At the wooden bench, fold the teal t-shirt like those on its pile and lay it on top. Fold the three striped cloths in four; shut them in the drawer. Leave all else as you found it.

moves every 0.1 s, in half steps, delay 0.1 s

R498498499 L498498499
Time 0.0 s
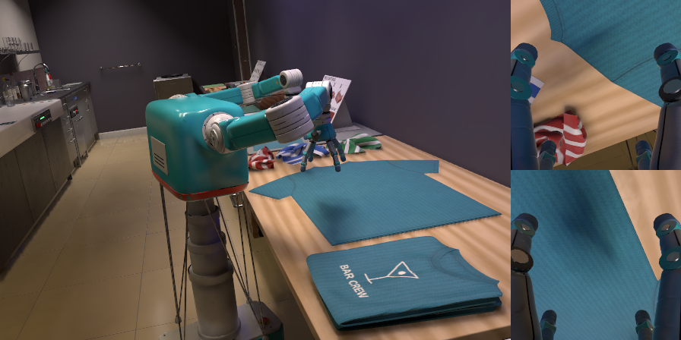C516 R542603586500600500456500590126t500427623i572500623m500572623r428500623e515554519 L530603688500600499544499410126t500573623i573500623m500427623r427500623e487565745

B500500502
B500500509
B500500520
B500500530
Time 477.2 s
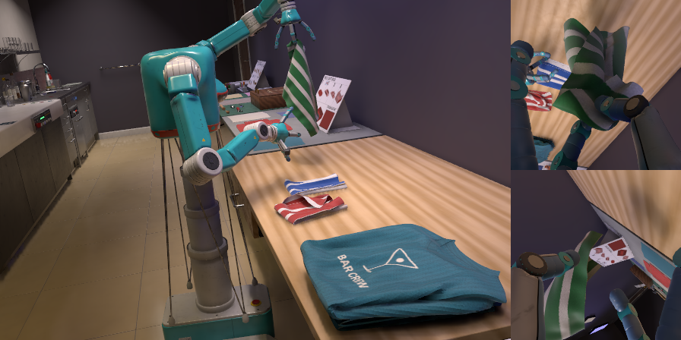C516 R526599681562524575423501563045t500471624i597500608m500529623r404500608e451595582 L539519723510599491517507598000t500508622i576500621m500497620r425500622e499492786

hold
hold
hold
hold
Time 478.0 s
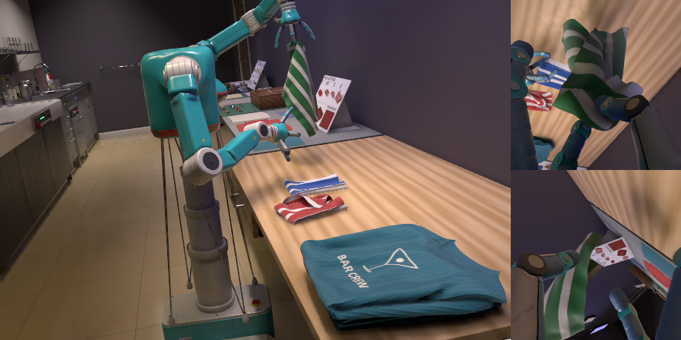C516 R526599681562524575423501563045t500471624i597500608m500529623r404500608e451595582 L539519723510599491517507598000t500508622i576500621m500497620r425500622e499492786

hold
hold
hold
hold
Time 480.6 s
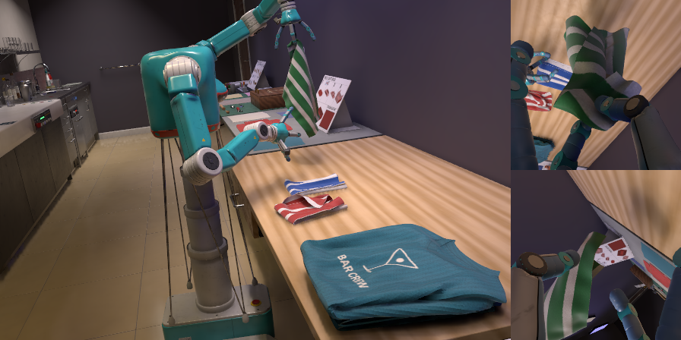C516 R526599681562524575423501563045t500471624i597500608m500529623r404500608e451595582 L539519723510599491517507598000t500508622i576500621m500497620r425500622e499492786

hold
hold
hold
hold
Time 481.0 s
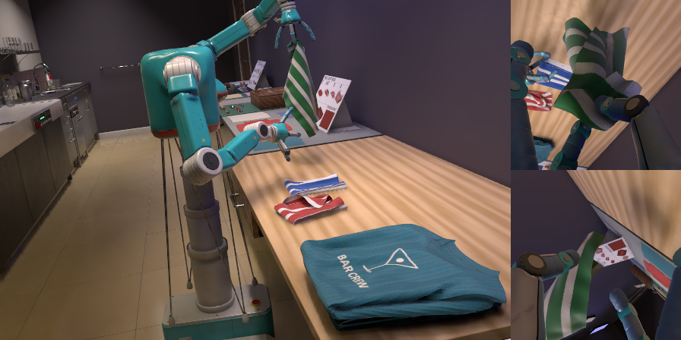C516 R526599681562524575423501563045t500471624i597500608m500529623r404500608e451595582 L539519723510599491517507598000t500508622i576500621m500497620r425500622e499492786

hold
hold
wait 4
Re505496496
Re522484484
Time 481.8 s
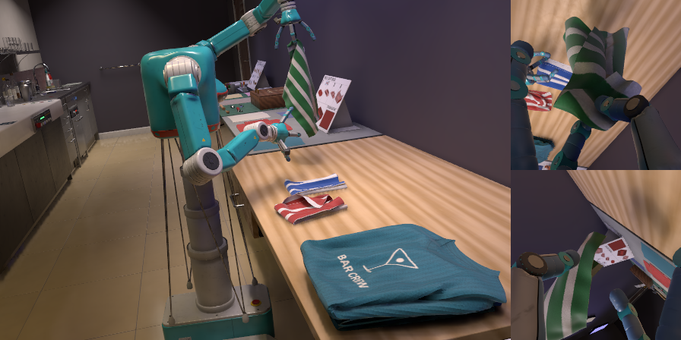C516 R526599681562524575423501563045t500471624i597500608m500529623r404500608e451595582 L539519723510599491517507598000t500508622i576500621m500497620r425500622e499492786

R500498500500502500500e534474475
Re539470473
Re540470476
R498496499e539470478
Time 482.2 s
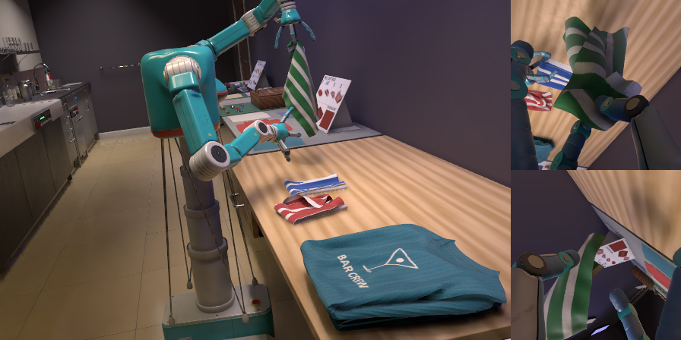C516 R526599681562524575423501564045t500471624i597500608m500529623r404500608e457590578 L539519723510599491517507598000t500508622i576500621m500497620r425500622e499492786

Re540468480
Re542466481
R498498504503502499500e531478494
R497500514506508497500e499514515
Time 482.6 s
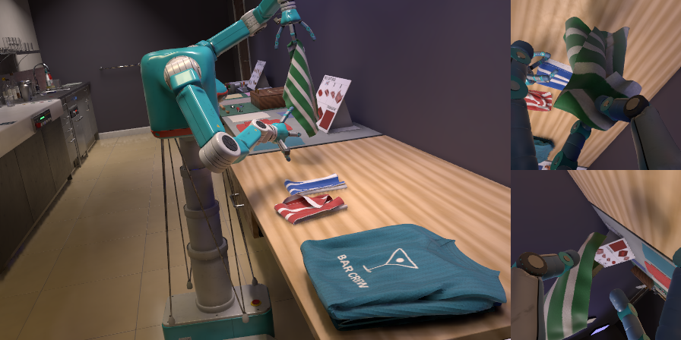C516 R526599681562524575423501564045t500471624i597500608m500529623r404500608e466584573 L539519723510599491517507598000t500508622i576500621m500497620r425500622e499492786

R496502525511514497500e467550541
R493504535514520496500e441574564
R495506540517526493500e424580584
R498506542520528492500e411576600
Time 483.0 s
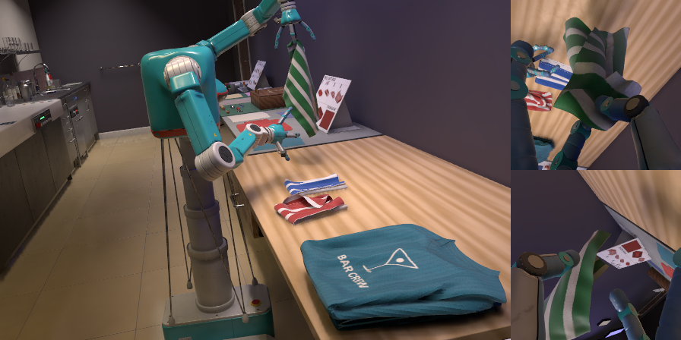C516 R525600686569518570429498571045t500471624i597500608m500529623r404500608e460592581 L539519723510599491517507598000t500508622i576500621m500497620r425500622e499492786

R500506538520528492500
R502506535518530491500
R506506532516530491500
R512508529515528490500e418518626
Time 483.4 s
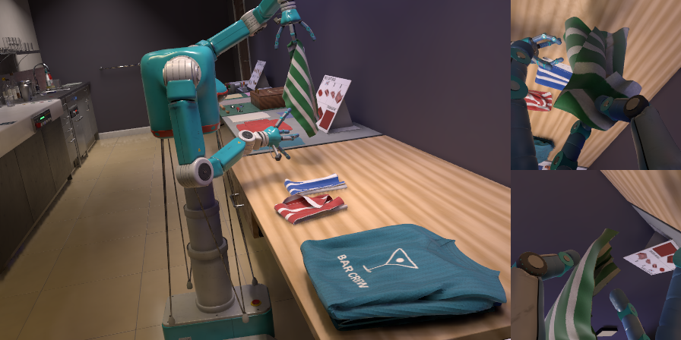C516 R526601694583504555445490583045t500471624i597500608m500529623r404500608e440606605 L539519723510599491517507598000t500508622i576500621m500497620r425500622e499492786

R517508527513524489500m500499500e449504609
R521506525513522489500e487498581
R525504522513522489500e523500551
R522502518510518489500e540502528
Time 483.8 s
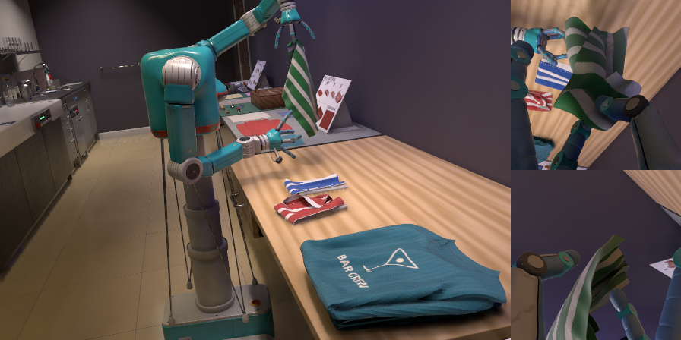C516 R531603701593492537462483591044t500471624i597500608m500529623r404500608e428608628 L539518723510599491517507598000t500508622i576500621m500497620r425500622e499492786

R516500513508514493500
R508498506505508496500
hold
hold
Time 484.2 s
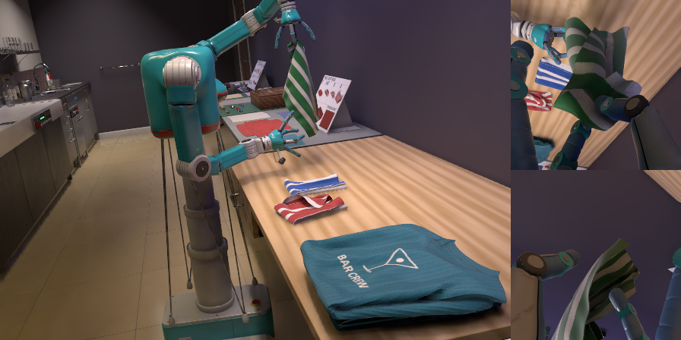C516 R534604703595486528469480593044t500471624i597500608m500529623r404500608e435608632 L539519723510599491517507598000t500508622i576500621m500497620r425500622e499492786

hold
hold
hold
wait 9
R504498505t500501500
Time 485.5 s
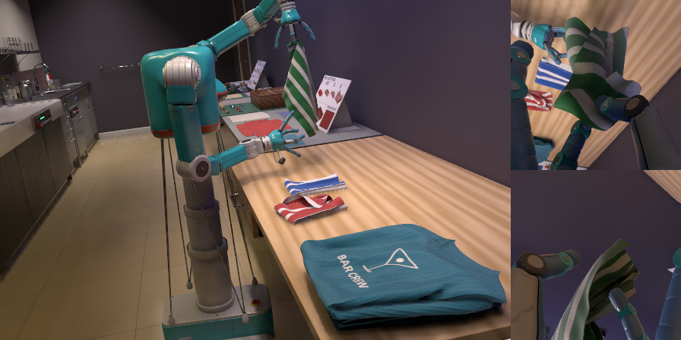C516 R534604703595486528469480593044t500471624i597500608m500529623r404500608e435608632 L539519723510599491517507598000t500508622i576500621m500497620r425500622e499492786

R511500508
R519500510
R525502513t500502499m500499499
R527500514t500501500m500499500
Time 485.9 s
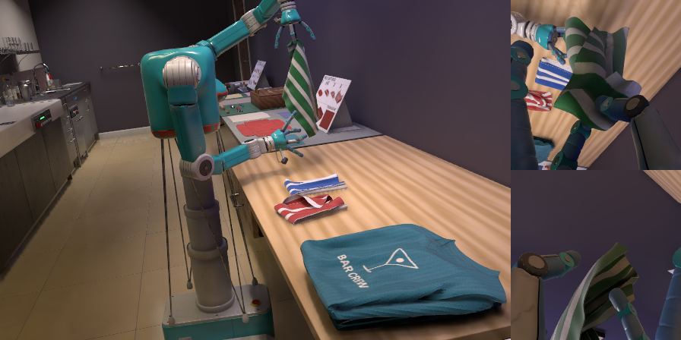C516 R537604705595486528469480593043t500472624i597500608m500528623r404500608e438608634 L539519723510599491517507598000t500508622i576500621m500497620r425500622e499492786

R527500514t500501500
R527498514t500504499i499500501m500494499r501500501
R527498512t500502500i499500500m500498500r499500500
R520498509t500504499m500495499r501500501
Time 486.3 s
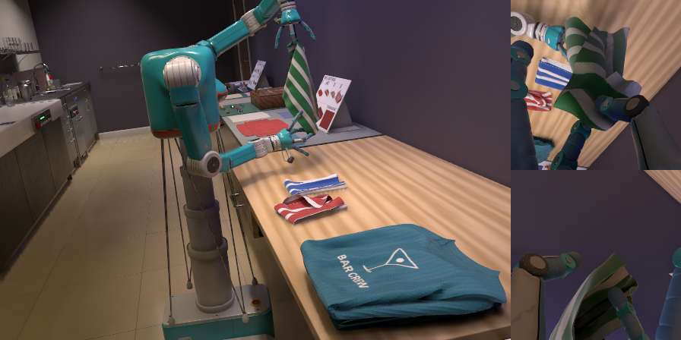C516 R542605708595486528469480593040t500474623i596500608m500527623r404500608e444607637 L539519723510599491517507598000t500508622i576500621m500497620r425500622e499492786

R511498506t500499500i501500499m500501500r499500500
R504498502i503500497
R500496500i503500497m500502501
Ri503500497r499500499
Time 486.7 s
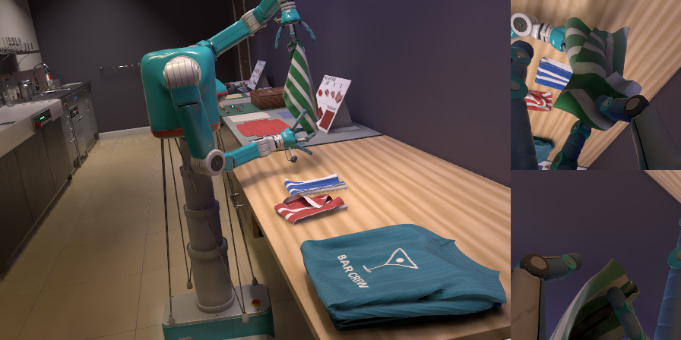C516 R546605709595486528469480593037t500475623i594500610m500525623r404500609e447607638 L539518723510599491517507598000t500508622i576500621m500497620r425500622e499492786

Ri502500498
Ri502500498
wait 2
Ri502500498
hold
Ri502500498
Ri502500498
Ri502500498
Ri502500498
Ri505500496m500498499
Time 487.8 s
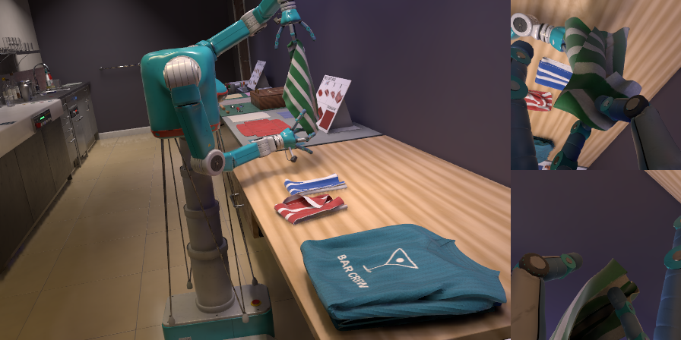C516 R546605709595486528469480593038t500474623i591500613m500526623r403500608e447607638 L539519723510599491517507598000t500508622i576500621m500497620r425500622e499492786

R499498502t500506498i504500496m500489496r502500502
Rt500504500i505500495m500495500r500500501
R498496504m500497501
Rt500499501m500501501
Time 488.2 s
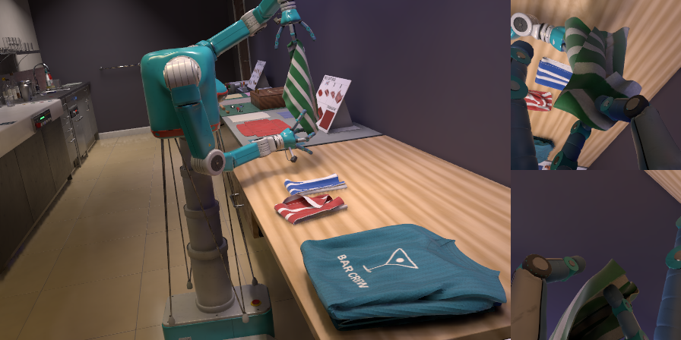C516 R546605709595486528469480593028t500478622i593500612m500520621r404500609e447607638 L539519723510599491517507598000t500508622i576500621m500497620r425500622e499492786

Rt500509496i502500498m500487494r501500501
R500498500t500504500i504500497m500497500r499500499
R499498502
Rt500500502m500501503
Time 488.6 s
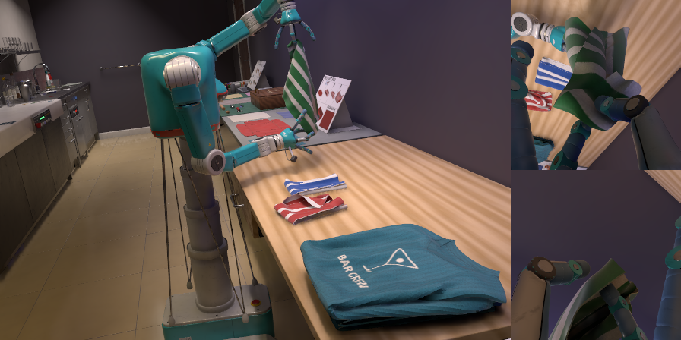C516 R546605710595486528469480593018t500483621i593500612m500515621r405500610e448607639 L539519723510599491517507598000t500508622i576500621m500497620r425500622e499492786

R499496502t500502501
R499496502t500504498m500494497r499500499
Rt500501500m500499500
Rt500503499i501500499m500494498
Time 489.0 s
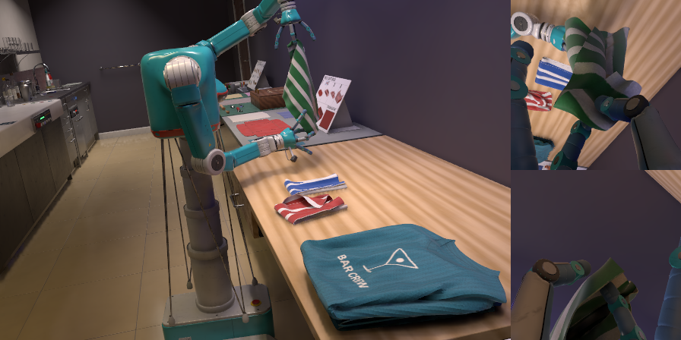C516 R546605710595486528469480593015t500485622i595500610m500513622r405500610e448606639 L539519723510599491517507598000t500508622i576500621m500497620r425500622e499492786

Rt500499502m500502502r498500498
Rt500502501m500500501
Rt500509496i500500499m500487493r500500499
Rt500501500i502500498m500499500r498500498
Rt500504498i502500498m500494497r498500498
Rt500497503m500505504
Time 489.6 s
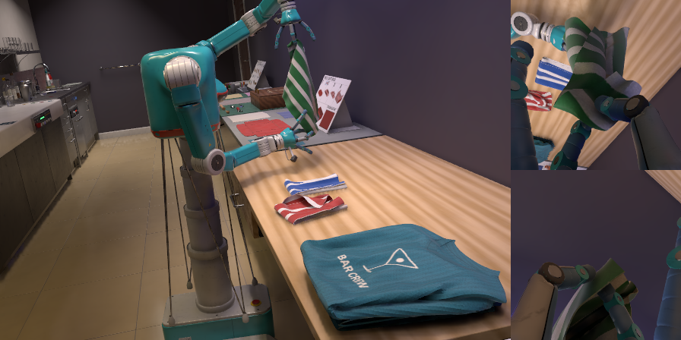C516 R546605710595486528469480593002t500491621i593500612m500506619r407500612e448606639 L539519723510599491517507598000t500508622i576500621m500497620r425500622e499492786

Rt500501500m500500501
Rt500508496i501500499m500489494r499500499
Rt500501500i503500497m500500501r497500497
Rt500506497i502500498m500492495r498500498
Rt500499500i504500497m500500501r496500497
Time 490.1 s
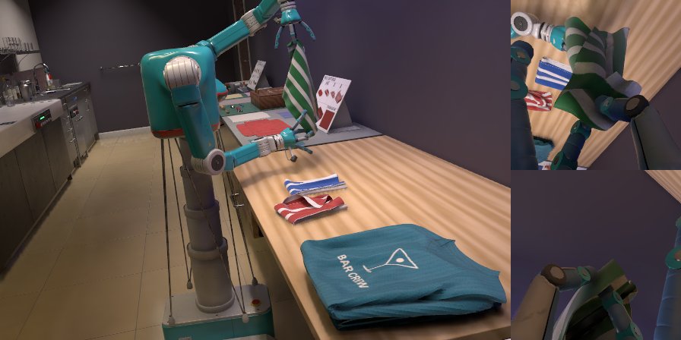C516 R546605710595486528469480593001t500492621i592500612m500506621r408500612e448606639 L539519723510599491517507598000t500508622i576500621m500497620r425500622e499492786

Rt500505498i502500499m500493496r498500498
Rt500509495i498500501m500487492r501500501
Rt500511494i495500504m500485490r504500503
Rt500518487i495500504m500475479
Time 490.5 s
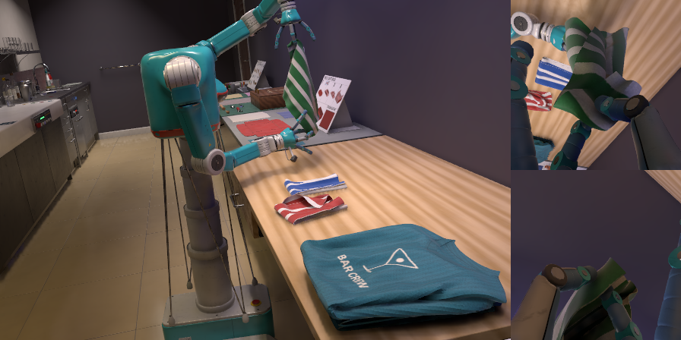C516 R546605710595486528469480593000t500493621i593500612m500505621r408500612e448606639 L539519723510599491517507598000t500508622i576500621m500497620r425500622e499492786

Rt500524481i497500502m500468469r504500503
Ri498500501r505500503
Rt500524480i498500501r505500503
hold
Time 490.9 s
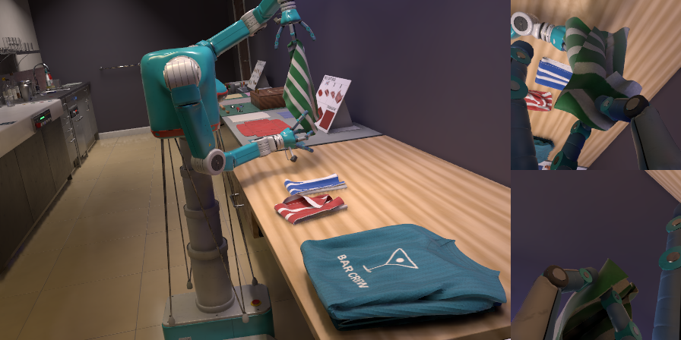C516 R546605710595486528469480593000t500494621i585500617m500504620r413500616e448606639 L539518723510599491517507598000t500508622i576500621m500497620r425500622e499492786

Rr505500503
Ri503500498r505500503
hold
Rt500522481i503500498
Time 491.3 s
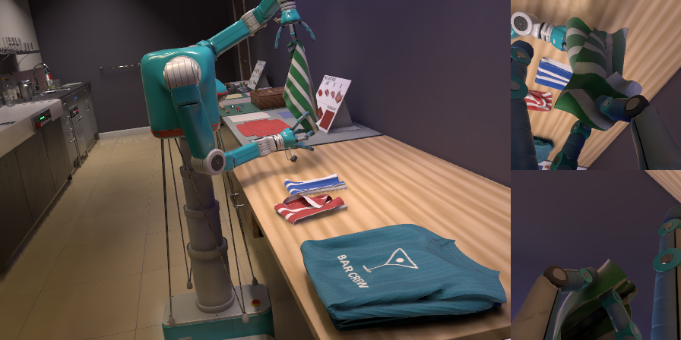C516 R546605710595486529469480593000t500495620i581500620m500504620r419500619e448606639 L539519723510599491517507598000t500508622i576500621m500497620r425500622e499492786

Rt500521482
hold
hold
hold
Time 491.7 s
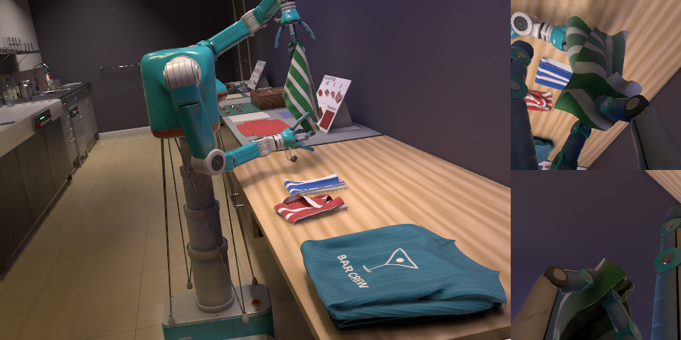C516 R546605710595486528469480593000t500495620i582500620m500504620r421500621e448606639 L539519723510599491517507598000t500508622i576500621m500497620r425500622e499492786

hold
hold
hold
Re526500480
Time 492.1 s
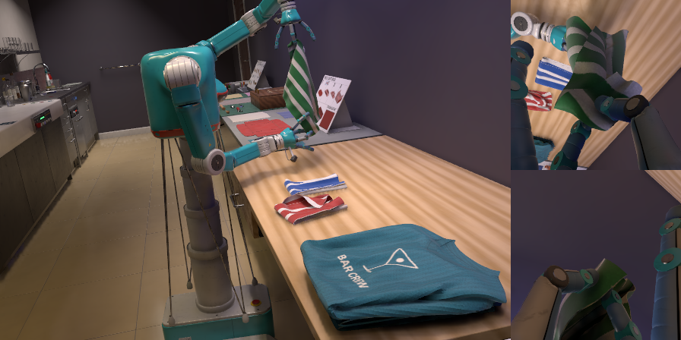C516 R546605710595486528469480593000t500495620i582500620m500504620r421500621e448606639 L539519723510599491517507598000t500508622i576500621m500497620r425500622e499492786

Re555498461
R500498500e565492458
Re567488463
Re570482467
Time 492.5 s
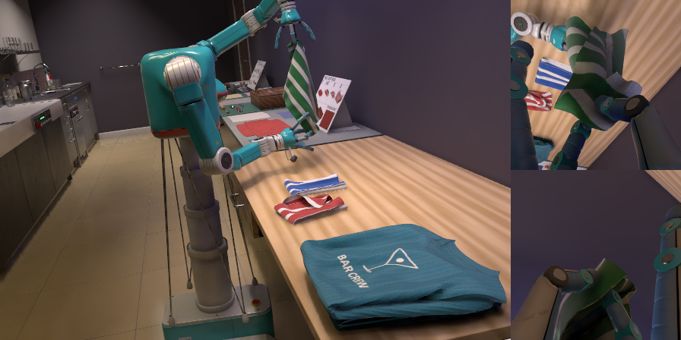C516 R546605710595486528469480593000t500495620i582500620m500504620r421500621e457606633 L539519723510599491517507598000t500508622i576500621m500497620r425500622e499492786

Re571478472
Re571472477
Re570468483
R501488494498498504500e551474477 L496498512498502499500
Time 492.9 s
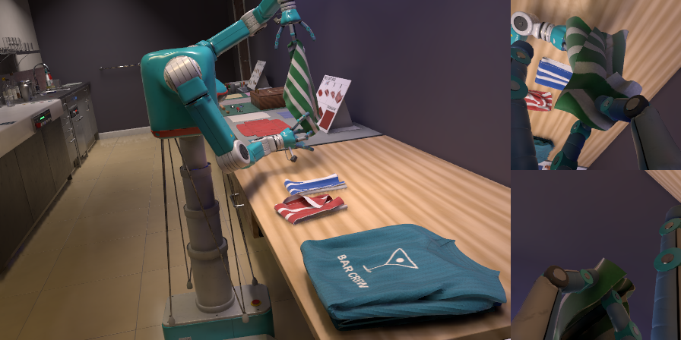C516 R546605710595486528469480593000t500495620i582500620m500504620r421500621e472601626 L539519723510599491517507598000t500508622i576500621m500497620r425500622e499492786

R505478487495494509500 L494498524498504499500
R506466480491488513500 L488500539496506498500
R507456474488484519500 L487502550495506497500
R509448471487482520500 L487504554495506497500
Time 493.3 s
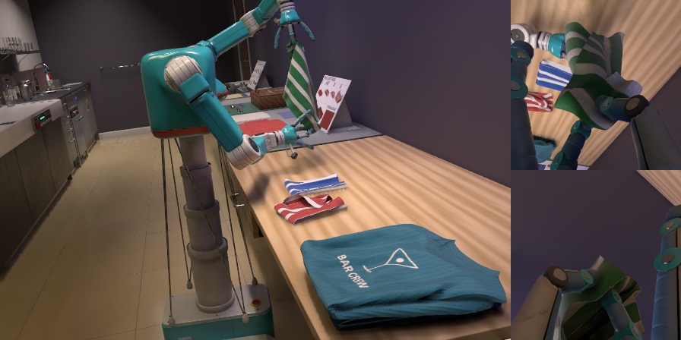C516 R547601708594492533466482592000t500495620i582500619m500504620r421500621e480597619 L538519728511599489519509598000t500508622i576500621m500497620r425500622e498494791

R509446471484482521500e543458437 L488506557496508498500
R507446474484480521500e551446441 L487508554496508498500
R506446476484480521500e553436447 L488510553495508497500
R505446478486482522500 L487512550495508497500
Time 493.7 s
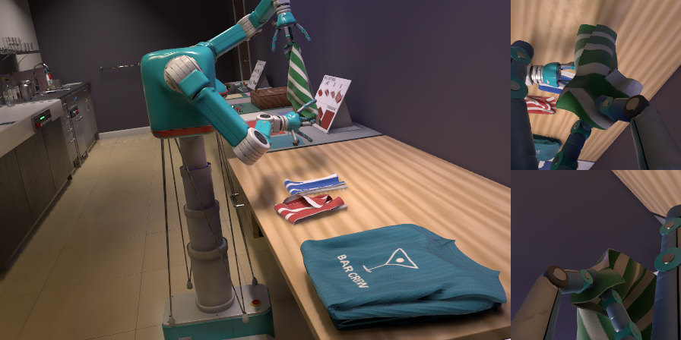C516 R549591702588511546456486589000t500495620i582500619m500504620r421500621e489588605 L536521740512598485525512596000t500508622i576500621m500497620r425500622e493497804

R505448482485482524500 L488512548496508498500
R503448486483480523500 L490512545496508498500
R504448488483480523500 L490514540495508497500
R501448494483480520500 L490514536493510496500e469514538
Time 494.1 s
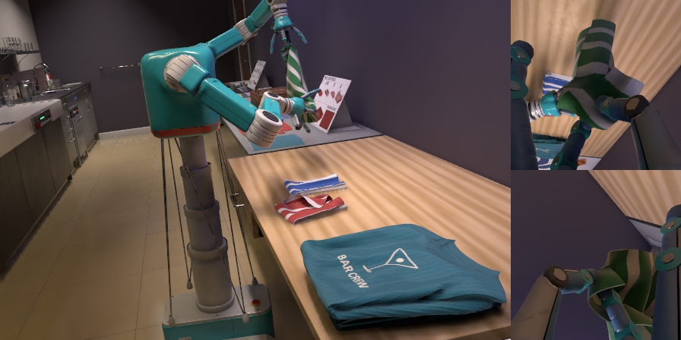C516 R550580698578531555446488583000t500495620i582500619m500504620r421500621e500572596 L534524750513597481531514594000t500508622i576500621m500497620r425500622e487502814

R498448499482480517500 L490514536493510496500
R497448501481480515500 L489518533493510496500
R497448501478478511500 L489522533493510496500
R496450500478476511500 L489526533493510496500
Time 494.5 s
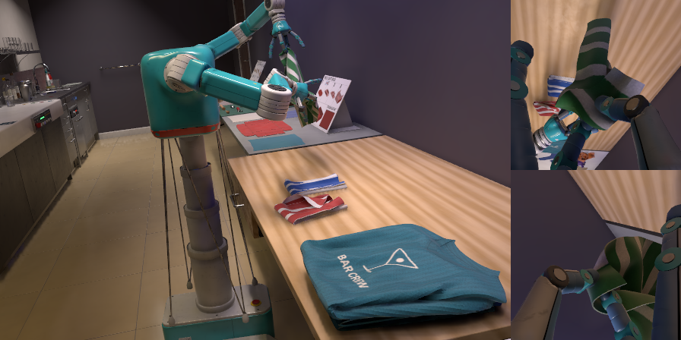C516 R549569697564548560435492576000t500495620i582500619m500504620r421500621e509552593 L532528758514596474538519591000t500508622i576500621m500497620r425500622e480505822

R495448502478478511500 L489528533491510495500
R495448502477478510500 L489530530492510494500
R492448503477478510500 L491532529494510494500
R492450503478478511500e509424514 L490534527493510496500e480512512
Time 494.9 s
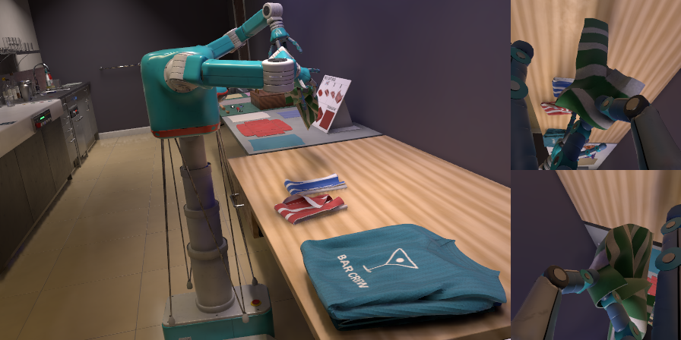C516 R548559698550562560424499565000t500495620i582500619m500504620r421500621e513533593 L530535765516593468546522586000t500508622i576500621m500497620r425500622e473510829

R492450503478478511500 L490534524491510495500e463514523
R492450503478478511500 L490534519492510494500
R490450506478476511500 L492534516492510494500
R492452507478476511500 L493536512492510494500
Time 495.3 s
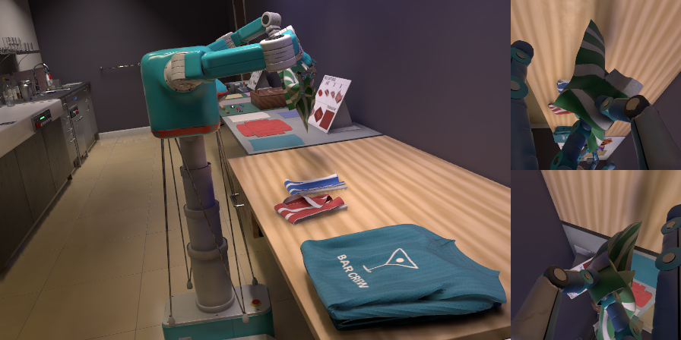C516 R547548698536575555414503551000t500495620i583500619m500504620r421500621e515518597 L529543770516591461553525581000t500508622i576500621m500497620r425500622e465514834

R494452506477478510500 L495534509492510494500
R492452507478476507500 L495534504492510494500
R491454509480474503500 L496532500490510493500
R491456513479474500500 L496532498490512493500
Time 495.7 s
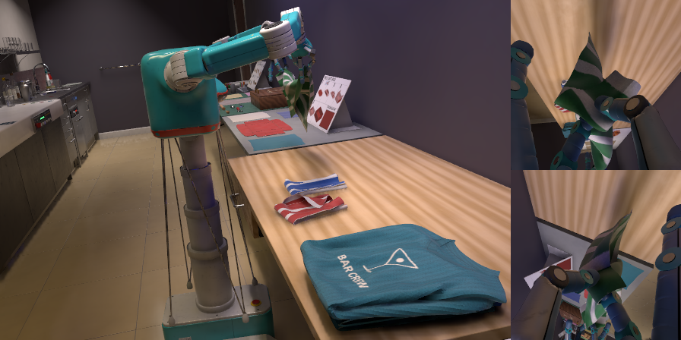C516 R545539699521586547406504535000t500495620i583500619m500504620r421500621e516509605 L528551772517587455560527575000t500508622i576500621m500497620r425500622e460518836

R493456517478476500500 L497534496490512493500
R493456521479476500500 L497534494489512490500
R491458522479474500500 L497536492489512490500
R490458524480474499500 L498534487489512490500
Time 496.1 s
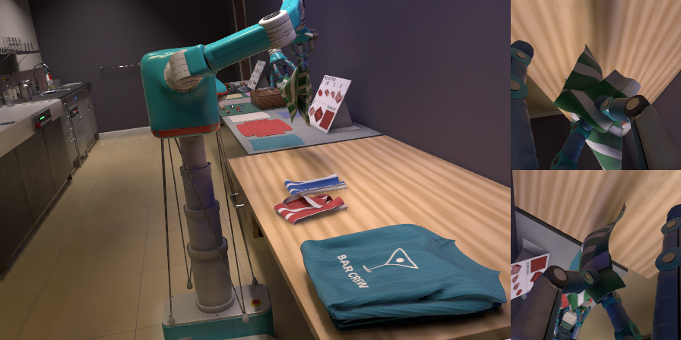C516 R543530703513592536402508516000t500495620i583500619m500504620r421500621e517502616 L528559771518583447568529567000t500508622i576500621m500497620r425500622e457522838

R490458527480476499500e488456566 L499534486489510492500
R490462527479478500500e483456563 L499534486490510493500
R490466524482478500500 L500530487493510492500
R492474519487482500500 L500522487494508494500
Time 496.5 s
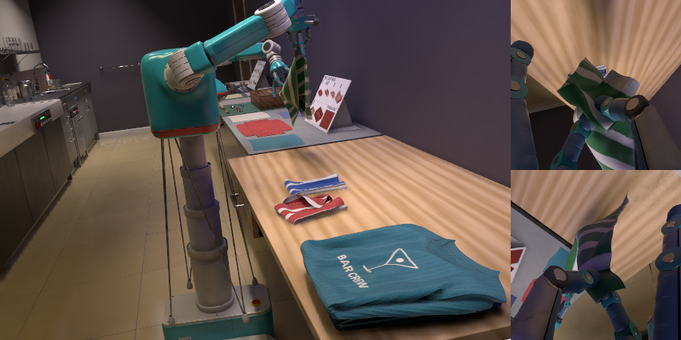C516 R542523707509597525400510498000t500495620i583500619m500504620r421500621e514494630 L528566768518578440575529560000t500508622i576500621m500497620r425500622e456527839

R495482513491488500500 L499514488496504495500
R496488507 L499508493
hold
R496496498500500500500 L498498499500500500500
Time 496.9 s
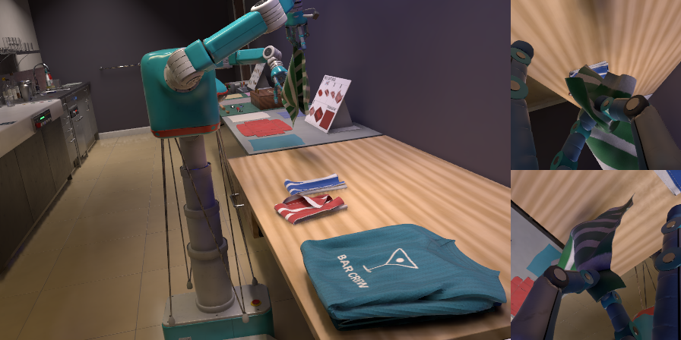C516 R540518711506598516401509486000t500496620i583500619m500504620r421500621e512491638 L528571766518574436579528555000t500508622i576500621m500497619r425500622e456531838

R498498499
hold
Lt500479483i502500499m500526476r497500499
Lt500496494i509500495m500506493r489500494
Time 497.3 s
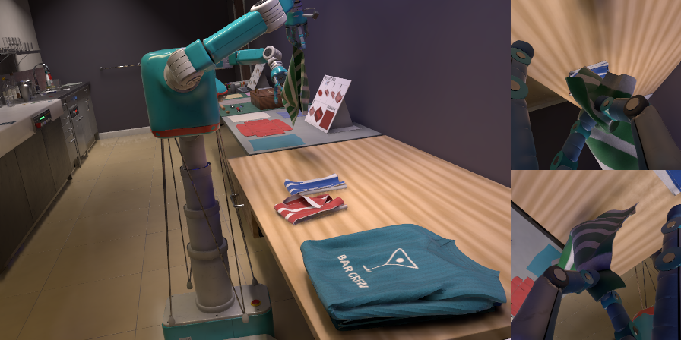C516 R540518711506598516401509486000t500496620i583500619m500504620r421500621e512491638 L528571765518574435579528555000t500508622i576500621m500497619r425500622e456531838

Lt500515500i515500491m500482502r483500490
Lt500521502i514500492m500474504r485500490
Lt500522503i511500493m500471505r488500492
Lt500511502i507500495m500483503r493500495
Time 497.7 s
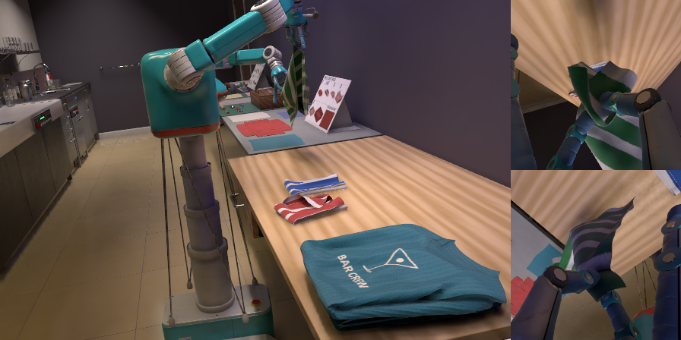C516 R540518711506598516401509486000t500496620i583500619m500504620r421500621e512491638 L528571765518574435579528555020t500519622i588500615m500486620r411500614e456531838

Lt500503500i505500496m500494501r496500497
hold
hold
L495504509496502495500
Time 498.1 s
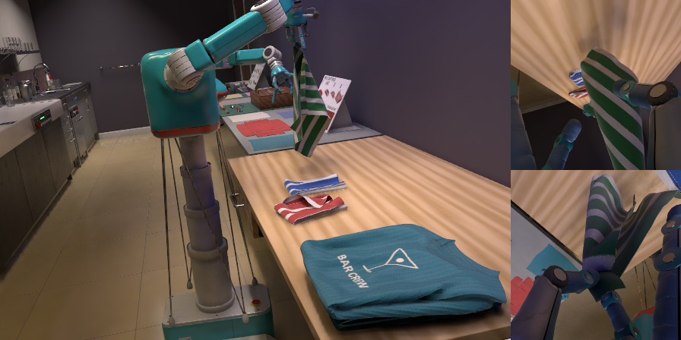C516 R540518711506598516401509486000t500496619i583500619m500504620r421500621e512491638 L528571765518574435579528555047t500530623i596500609m500470623r404500608e456531838

L491512518491502491500
L484522526486502488500e457504513
L481528528483502484500
L479534527481502481500
